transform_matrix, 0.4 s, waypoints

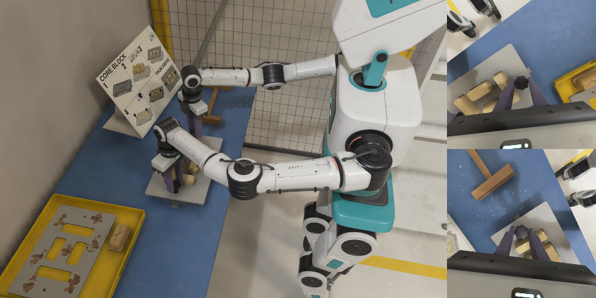R 608 -89 909, 0 0 -100, -76 65 0, 37. L 604 173 908, 0 0 -100, 38 93 0, 37. Base. Camera 267 928 1942, 15 -67 -73, -98 -22 0
right matrix: -0.652 -0.758 -0.002 0.608 -0.758 0.652 -0.005 -0.089 0.005 -0.002 -1.000 0.909; gripper: 0.037
left matrix: -0.925 0.379 0.000 0.604 0.379 0.925 0.001 0.173 0.000 0.001 -1.000 0.908; gripper: 0.037
base: 0.000 0.000 0.000

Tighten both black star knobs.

right matrix: -0.655 -0.755 -0.002 0.608 -0.755 0.655 -0.004 -0.089 0.005 -0.001 -1.000 0.909; gripper: 0.048
left matrix: -0.924 0.382 0.000 0.604 0.382 0.924 0.001 0.173 0.001 0.001 -1.000 0.908; gripper: 0.048
